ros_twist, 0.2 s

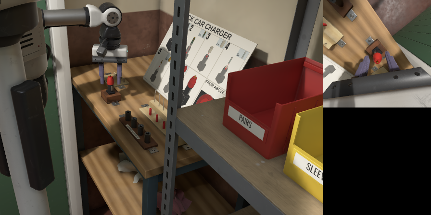R 715 112 923, -1 1 -100, -51 86 1, 45. Base. Camera -182 -533 1447, 78 39 -49, 47 -88 5

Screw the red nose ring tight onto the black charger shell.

twist: {linear: {x: 0.000, y: 0.000, z: 0.051}, angular: {x: 0.00, y: 0.00, z: 0.00}}
gripper: {position: 0.045}
cmd_vel: {linear: {x: 0.000, y: 0.000}, angular: {z: 0.00}}
